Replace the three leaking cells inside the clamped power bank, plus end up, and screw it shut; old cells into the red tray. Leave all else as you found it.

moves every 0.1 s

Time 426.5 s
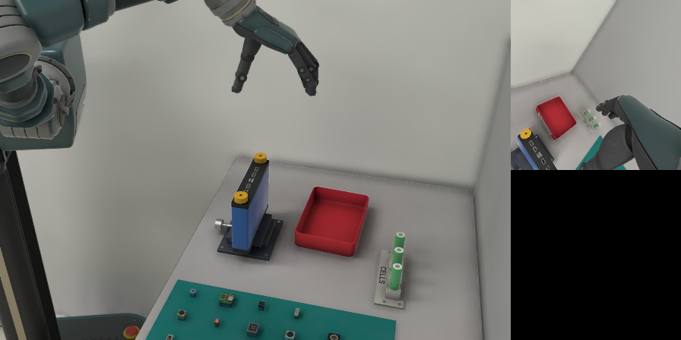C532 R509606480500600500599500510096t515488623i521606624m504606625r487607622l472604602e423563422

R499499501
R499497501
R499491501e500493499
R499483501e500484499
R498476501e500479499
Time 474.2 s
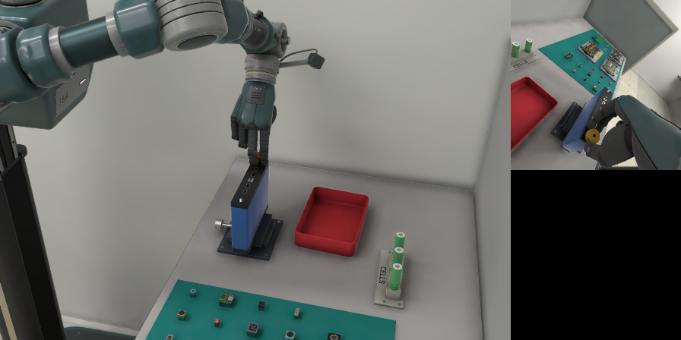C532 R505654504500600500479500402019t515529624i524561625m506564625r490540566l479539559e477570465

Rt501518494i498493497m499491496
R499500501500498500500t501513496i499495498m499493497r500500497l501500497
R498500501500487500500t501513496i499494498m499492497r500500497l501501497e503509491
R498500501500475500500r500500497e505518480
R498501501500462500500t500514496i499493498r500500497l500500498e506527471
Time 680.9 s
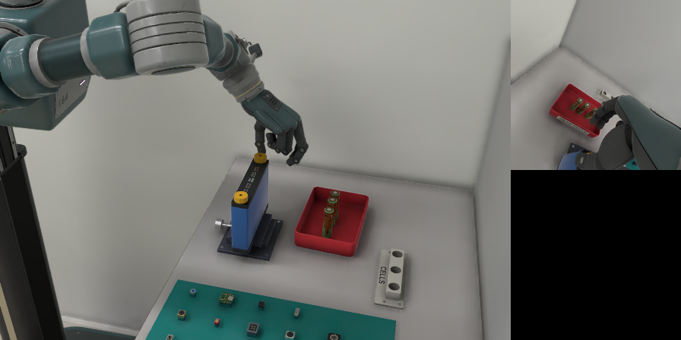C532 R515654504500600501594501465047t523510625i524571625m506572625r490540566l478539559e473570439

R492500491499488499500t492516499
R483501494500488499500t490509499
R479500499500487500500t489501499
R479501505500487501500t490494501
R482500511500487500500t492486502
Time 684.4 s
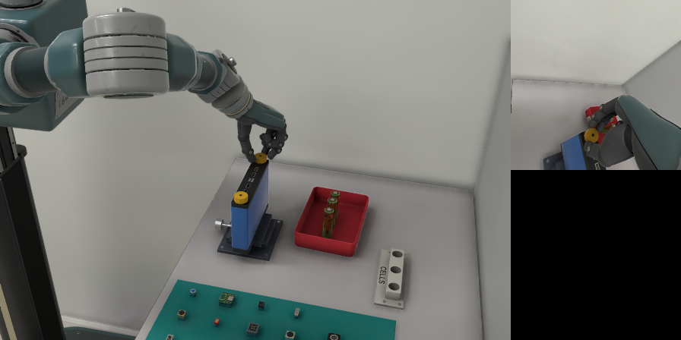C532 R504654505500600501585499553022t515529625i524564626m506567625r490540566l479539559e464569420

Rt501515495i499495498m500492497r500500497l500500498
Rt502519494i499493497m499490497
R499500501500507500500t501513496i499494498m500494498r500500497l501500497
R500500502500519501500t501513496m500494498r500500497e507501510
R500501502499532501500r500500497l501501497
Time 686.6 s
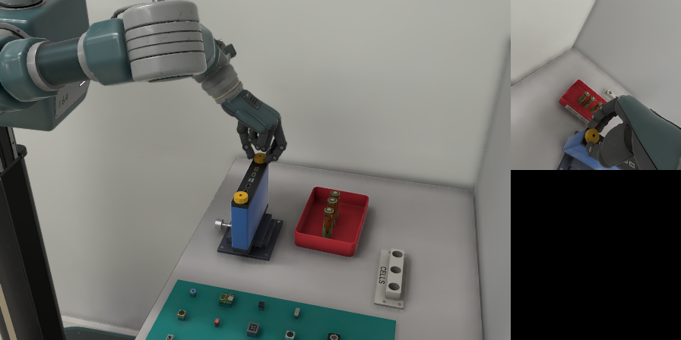C532 R505655505500600500597500475020t512530624i524563625m506566625r490542556l478542551e473571436

Rt501498500i500503500m500502500
R499497501t502492500i500509500m500508500r500499502l500499502
R499491501t502486500i500515500m500513500r500499506l501498505
R499482501t502482501i500518501m500517501r500499505l500499504
R498473501m500511501l501498504
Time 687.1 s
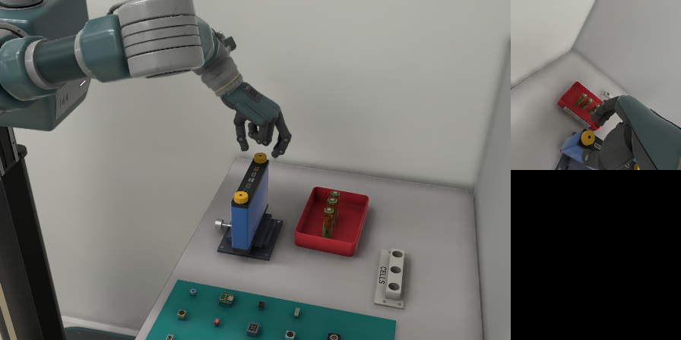C532 R505649505500600501597500475053t514514624i524581625m506581625r490540561l478540555e472569436

R498466501t501493500r500500502l500499504
R499463501m500501500l501499504
R499466501r500500502l500500503e489481496
R499475501r500500502
R500485501t500499500
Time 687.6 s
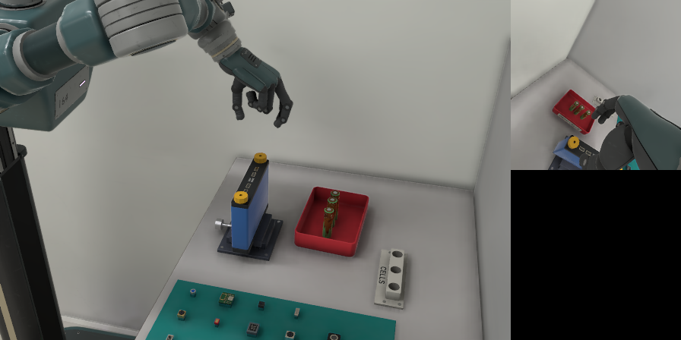C532 R504633505500600501597500475060t515510624i524584626m506584626r491540564l478539559e466560433

R500493501r500500502
hold
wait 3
R499500502
hold
R499500502
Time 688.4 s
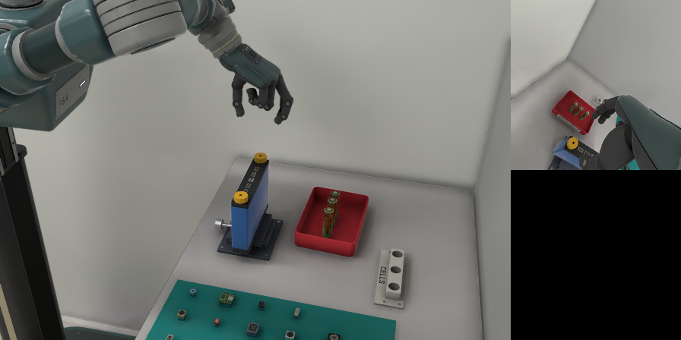C532 R504632505500600500597500475060t515509624i524584626m506584626r491540565l478539559e466559433

hold
hold
hold
hold
hold
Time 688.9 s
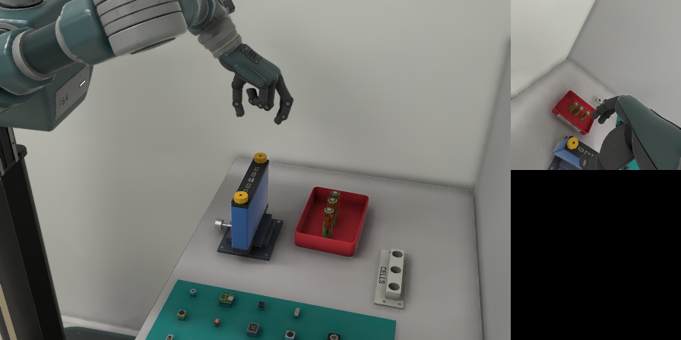C532 R504632505500600501597500475060t515509624i524584626m506584626r491540565l478539559e466559433

hold
hold
hold
hold
hold
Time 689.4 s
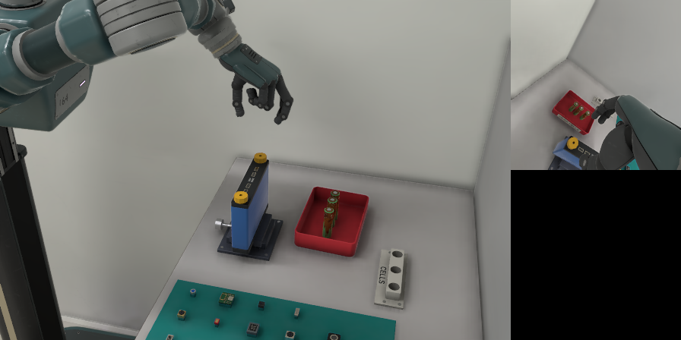C532 R504632505500600501597500475060t515509624i524584626m506584626r491540565l478539559e466559433

done
